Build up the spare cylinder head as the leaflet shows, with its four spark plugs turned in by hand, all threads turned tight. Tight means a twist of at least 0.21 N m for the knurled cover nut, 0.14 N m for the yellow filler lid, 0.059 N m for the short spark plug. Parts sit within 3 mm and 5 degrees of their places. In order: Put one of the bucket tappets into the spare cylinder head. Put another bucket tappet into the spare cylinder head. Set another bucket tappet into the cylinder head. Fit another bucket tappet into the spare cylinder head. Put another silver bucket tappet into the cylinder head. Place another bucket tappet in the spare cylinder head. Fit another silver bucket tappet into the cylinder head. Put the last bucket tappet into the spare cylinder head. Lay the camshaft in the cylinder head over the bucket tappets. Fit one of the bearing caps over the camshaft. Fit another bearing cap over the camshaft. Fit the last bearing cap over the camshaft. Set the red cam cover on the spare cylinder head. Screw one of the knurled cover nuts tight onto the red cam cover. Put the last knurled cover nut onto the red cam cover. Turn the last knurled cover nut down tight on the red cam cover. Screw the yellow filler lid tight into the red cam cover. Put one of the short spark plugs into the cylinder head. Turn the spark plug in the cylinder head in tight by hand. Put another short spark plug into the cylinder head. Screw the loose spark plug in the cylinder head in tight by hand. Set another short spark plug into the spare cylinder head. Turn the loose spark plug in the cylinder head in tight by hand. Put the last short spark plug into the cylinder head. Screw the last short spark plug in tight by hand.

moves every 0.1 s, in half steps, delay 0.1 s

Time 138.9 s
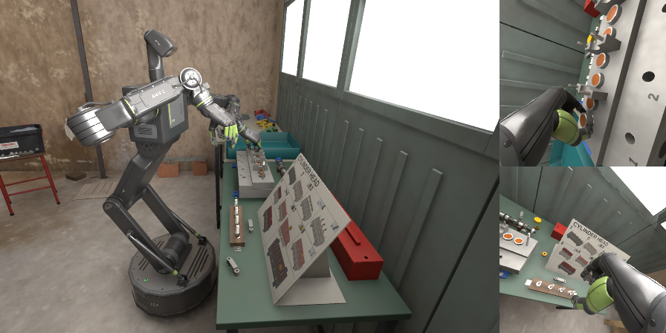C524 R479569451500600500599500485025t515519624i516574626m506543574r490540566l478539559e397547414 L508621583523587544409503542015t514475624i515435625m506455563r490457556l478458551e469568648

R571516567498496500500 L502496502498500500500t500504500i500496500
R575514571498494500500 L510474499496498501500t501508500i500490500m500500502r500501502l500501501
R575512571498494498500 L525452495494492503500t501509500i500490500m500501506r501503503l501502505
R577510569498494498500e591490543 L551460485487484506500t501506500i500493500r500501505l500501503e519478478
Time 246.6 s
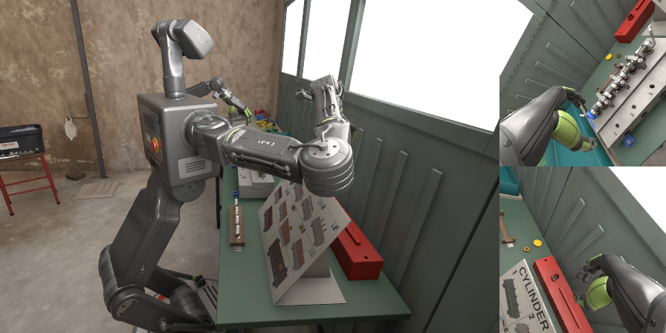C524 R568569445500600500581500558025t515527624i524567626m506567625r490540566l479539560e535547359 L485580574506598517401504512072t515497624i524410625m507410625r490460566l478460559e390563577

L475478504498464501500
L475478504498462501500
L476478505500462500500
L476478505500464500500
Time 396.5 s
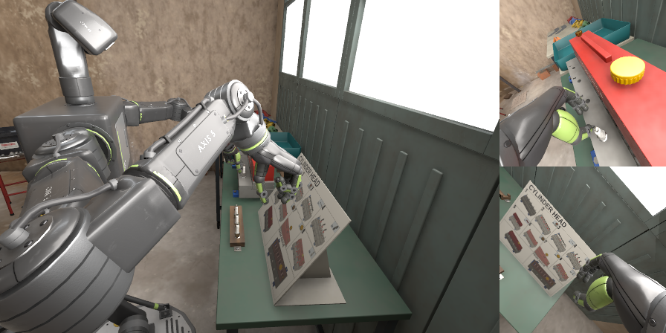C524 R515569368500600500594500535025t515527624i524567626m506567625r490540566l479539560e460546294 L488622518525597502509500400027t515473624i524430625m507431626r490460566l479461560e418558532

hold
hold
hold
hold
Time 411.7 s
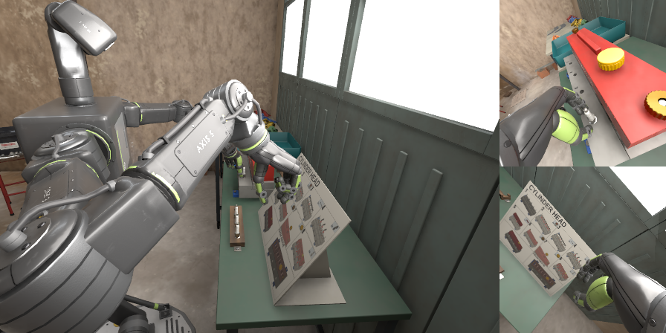C524 R514568367500600500594500535025t515527624i524567626m506567625r490540566l479539560e460546294 L492623510526597502509500400029t515475624i524430625m507431626r490460566l479461560e423559529

L480500520e480502513
L476498522e479496514
L485498524498492499500t499495500
L495498526496480499500t500493500
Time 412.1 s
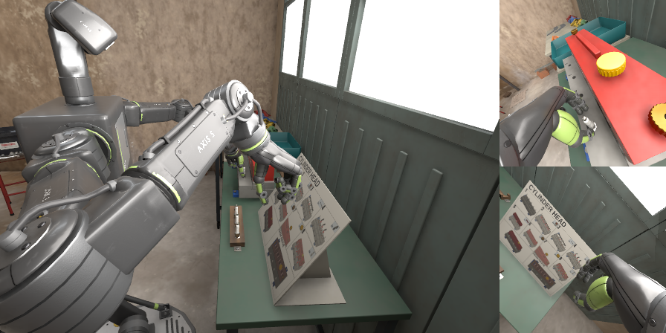C524 R514569367500600500594500535025t515527624i524567626m506567625r490540566l479539560e460546293 L491623513526597502509499400036t515481625i524430625m507431626r490460566l479461560e421559530

L492500531494470501500t500489499
L476502535492468501500t502485499
L470502507493466500500t504479498
L475502454493466500500t507479497
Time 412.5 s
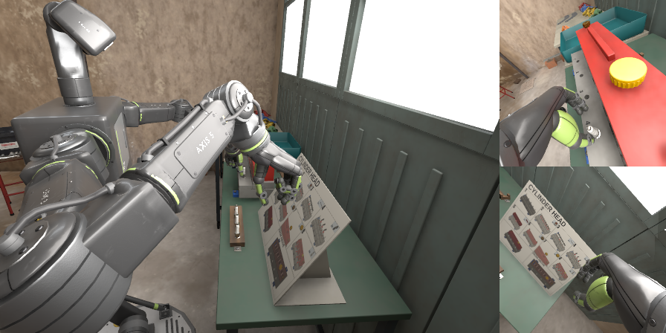C524 R515569367500600501594500535025t515527624i524567626m506567625r490540566l479539560e460546294 L489623517525597501526494404041t510487625i524430625m507431626r490460566l479461560e420559531

L503500430491468498500t502497499
L541494463491468498500t500505501e553506460
L546492495493476500500e543498467
L525494504t500505501e519496484
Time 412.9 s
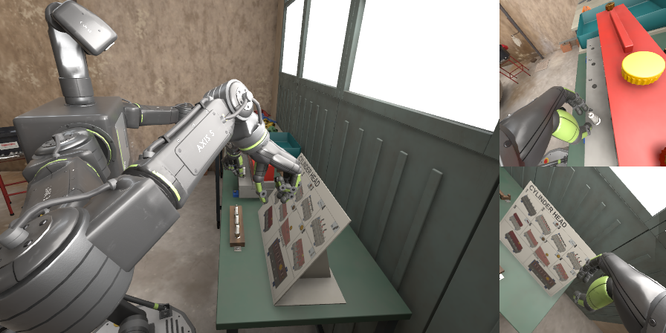C524 R514568368500600500594500535025t515527624i524567626m506567625r490540566l479539560e460546294 L490624509526597502549489414025t515471623i524430625m507431626r490460566l479461560e428562525

L502498504500498500500t500502500
hold
hold
L496498502t500495500i500505500m500506500
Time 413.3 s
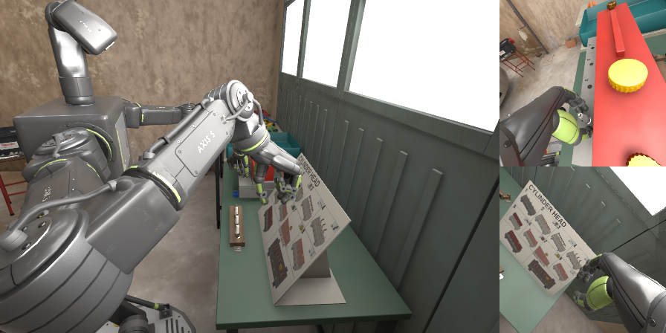C524 R514568367500600500594500535025t515527624i524567626m506567625r490540566l479539560e460546293 L494623509526597502553488416030t515475624i524430625m507431626r490460566l479461560e430562523

L498498503
L498498503i500505500m500506499
Lt500496500i500505500m500506499
Lt500496500i500505500m500506500
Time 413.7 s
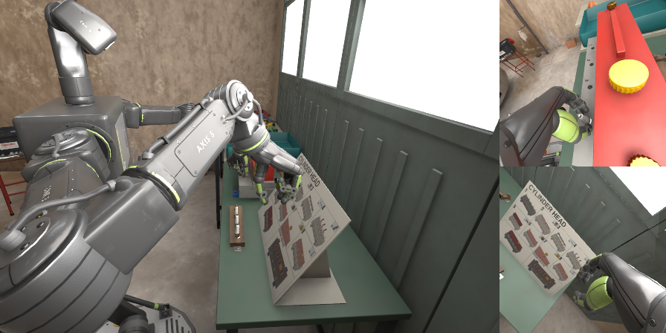C524 R514568367500600500594500535025t515527624i524567626m506567625r490540566l479539560e460546293 L494623509526597502553488416021t515471624i524435625m507436626r490460566l479461560e430562523

L496498502500502500500i500505500
L497498500503514500500t500501500i500505500m500505500
L497498500508528499500i500505500m500499500
L497498500510536500500i500505500m500499499
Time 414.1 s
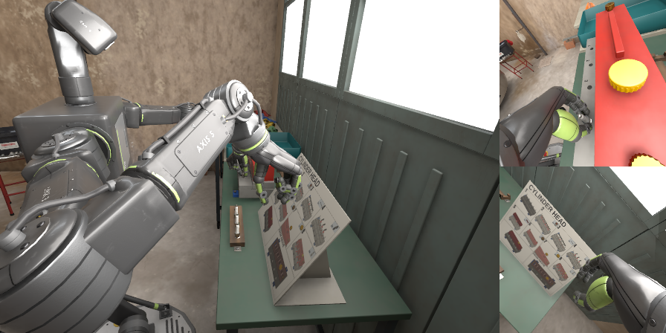C524 R514568367500600500594500535025t515527624i524567626m506567625r490540566l479539560e460546293 L494623510526597502550489414013t515469625i524441626m507441626r490460566l479461560e430562524

L499498502510536500500t500494499i499502499m500503499
L497498500510536500500t501486496i498505497m499508497r500500497l500500498
L497498500510536500500l501500497
L497498500510534500500t501486496i499507498m499508497r500500497e485484514
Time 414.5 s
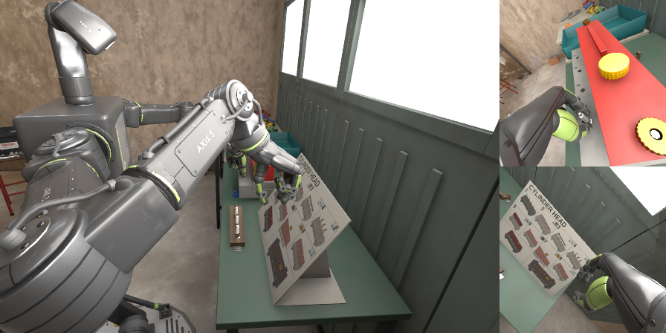C524 R514568367500600500594500535025t515527624i524567626m506567625r490540566l479539560e460546293 L494623510526597502524496403011t516468624i524443625m507442625r490460566l479461559e426560526

L496496502509534502500t500484495i499508497m500508496r500500497l501499497
L496496502509536502500t499483494m500508496r500500497
L497496500510536500500t498482493i498509496m500508496r500500497l500500498
L497496500510534500500t497479492i498510496m499509496r500500497l500500498
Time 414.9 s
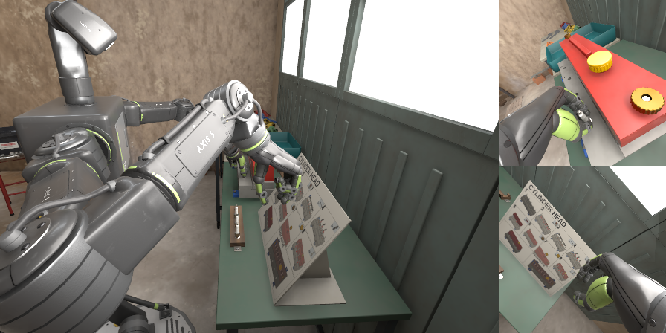C524 R514569367500600500594500535025t515527624i524567626m506567625r490540566l479539560e460546293 L494623510525597502498503400008t518467624i524444625m506444625r490460562l479460556e423558529

L498496503508534499500t496478491i498511495m499510495l500500498
L498496503508536499500t496477491i498512495r500499497l500499498
L496496502510534500500m500510495l500499498
L496496502507520500500t495477491i497511496l500499498
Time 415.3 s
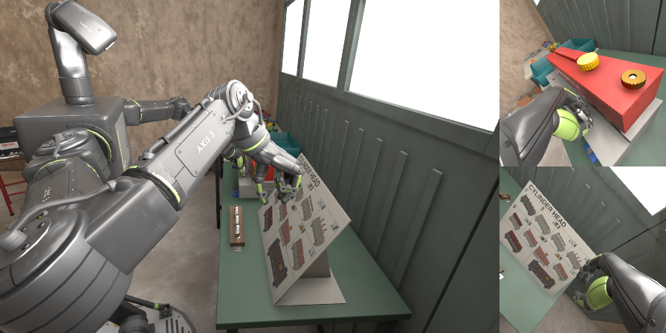C524 R514568367500600500594500535025t515527624i524567626m506567625r490540566l479539560e460546293 L494623509526597502475508404007t519467624i524444625m505445625r490460559l479460553e418557532

hold
Lt494477491r499499499l500499499
L497498500
Lt493478491i498513495
Lt492478491r500498499
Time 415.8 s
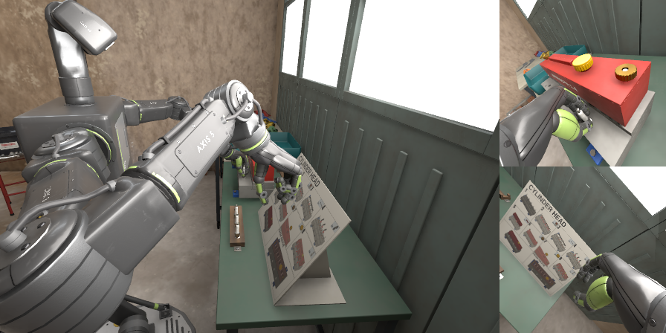C524 R514568367500600500594500535025t515527624i524567626m506567625r490540566l479539560e460546293 L494623509526597503463512408007t519466624i524443625m505445625r490459557l478458551e417556533

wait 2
Lt495489496i498506498m500505497r500501500
Lt501500500i499500500m500501500
Lt500502500i500498500m500498500
Lt500504500i500496500m500496500
Lt498510500i501489500m500487500r500501502l500501501
Lt496511500i499488500m500486500r500501504l501502505
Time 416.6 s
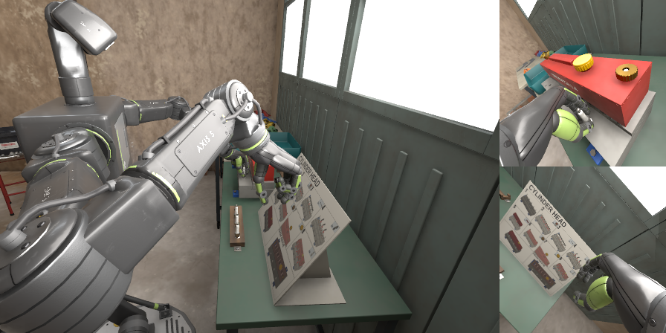C524 R514568367500600500594500535025t515527624i524567626m506567625r490540566l479539560e460546294 L493623509526597503463512408012t520469624i525441625m505443625r490458556l478458551e417557533

Lt496505500i499492500m501491500l500501503
Lr500501506l501502504
Ll501502503
Lr500500504l501502503
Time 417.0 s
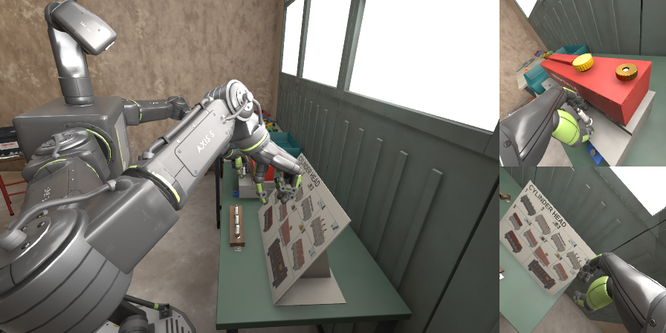C524 R514568367500600500594500535025t515527624i524567626m506567625r490540566l479539560e460546294 L493623509526597502463512408032t516477624i524430625m506430625r490459561l478460555e417557533

L499498502496482499500r500500502l500500502
L499498502486450499500r500500502
L497498500478426499500t499500500r500500502l500500501e544518471
L498500499478420499500l500500502
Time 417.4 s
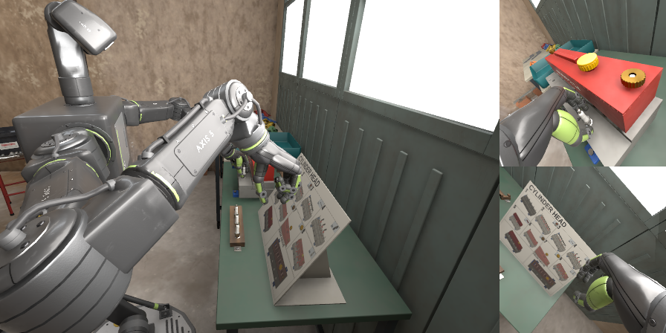C524 R514568367500600500594500535025t515527624i524567626m506567625r490540566l479539560e460546294 L494623510526597503473510404031t516476624i524430625m506430625r490460564l479461558e420558531

L498498499478420499500e541514469
L497498500478420499500
L497498500483436500500
L496500502490468500500
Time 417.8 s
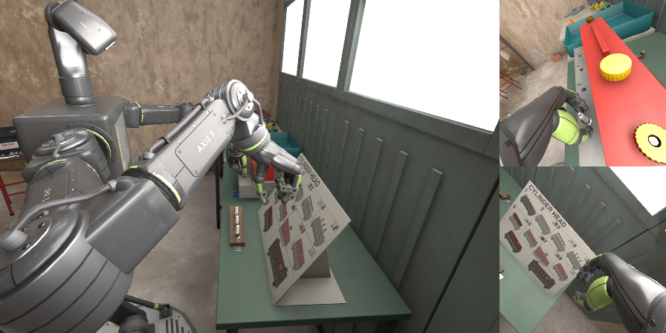C524 R515568367500600500594500535025t515527624i524567626m506567625r490540566l479539560e460546294 L494623509526597502532493406031t515476624i524430625m506430625r490460566l478461560e428562524

L498498503497488498500
hold
hold
hold
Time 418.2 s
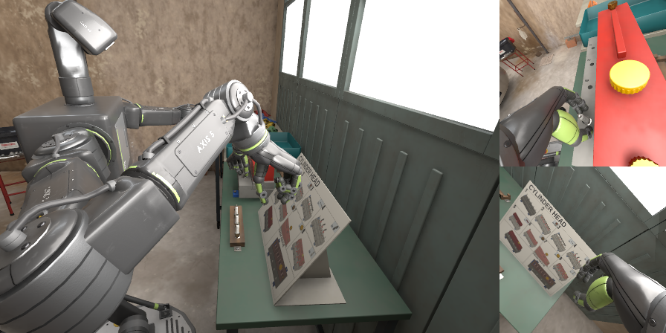C524 R514568367500600500594500535025t515527624i524567626m506567625r490540566l479539560e460546293 L494623510526597502554488416031t515476624i524430625m506430625r490460566l478461560e430563523

Lt500496500i500505500m500505500
hold
L497496500i500505500
Lt500497500i500505500m500505500
Lt500497500i500505500m500505500
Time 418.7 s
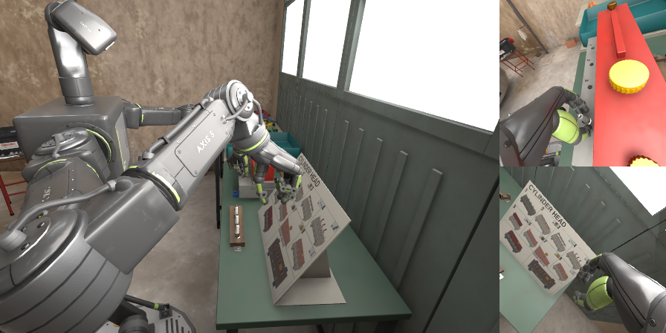C524 R514568367500600500594500535025t515527624i524567626m506567625r490540566l479539560e460546293 L494623510526597502553488416023t515473624i524434625m506435625r490460566l478461560e430563523

Lt500497500i500505500
Lt500497500i500505500m500505500
Lt500497500i500505500m500505500
Lt500496500i500505500m500505500
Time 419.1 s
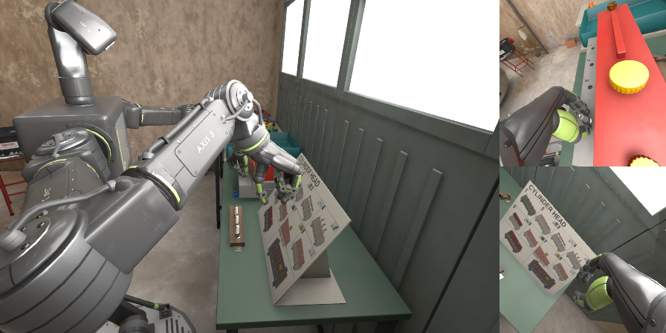C524 R514568367500600500594500535025t515527624i524567626m506567625r490540566l479539560e460546293 L494623509526597502553488416014t515470624i524441625m506440625r490460566l478461560e430563523

Lt500499500i499501500m500501500
Lt501490497i498505498m500504497r500500498l501500499
Lt502480493i498509496m499508495r500500497l501500497
Lt503475490i498512495m499511494
Lr500500497
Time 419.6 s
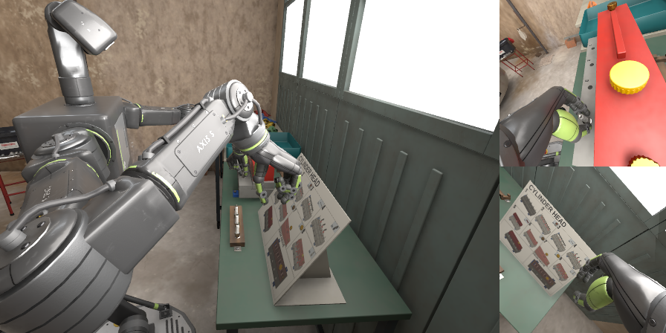C524 R514568367500600500594500535025t515527624i524567626m506567625r490540566l479539560e460546293 L494623510526597502553488416010t515468624i524443626m506442625r490460565l479461559e430563523

Lt502483494i498509496m500509496r500500497l501499497
Lt502484495i498509497
L497500500500502500500r500500497
L499498502504516501500m499509496r500500497l500500498
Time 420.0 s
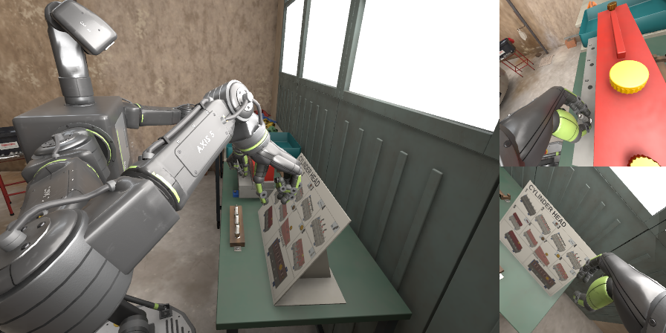C524 R514568367500600500594500535025t515527624i524567626m506567625r490540566l479539560e460546293 L494623509526597502553488416009t515467624i524443625m507442625r490460561l479460555e430563523

L499498502507528500500
L499498502507524500500r500499497l500500498
L499498502504516501500t501482494i497510496l500499498
L499498502503514500500t500483494
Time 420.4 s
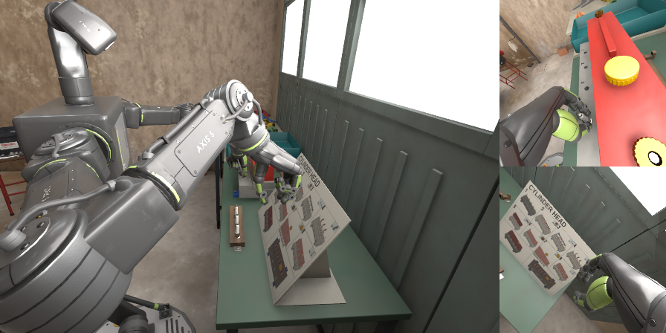C524 R514568367500600500594500535025t515527624i524567626m506567625r490540566l479539560e460546293 L494623509525597502541492409009t516467624i525443626m506443625r490460558l479460553e429562524

L499498502503512500500r499499499
L497498500503512500500l500499499
L497498500500498500500
Lm500507497r500498499
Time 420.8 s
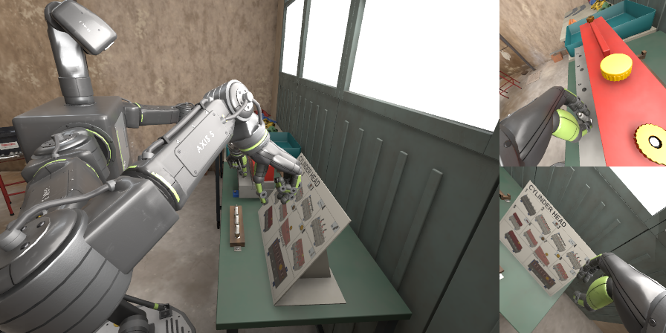C524 R514568367500600500594500535025t515527624i524567626m506567625r490540566l479539560e460546294 L494623509525597502532494405009t517467624i524443626m506444625r490459557l479459551e427562525

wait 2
Lt498484495
Lt498488496i499508497m500505497
Lt499496499i500503499m500502499
Lt500501500i500499500m500499500
Lt500503500i500497500m500497500
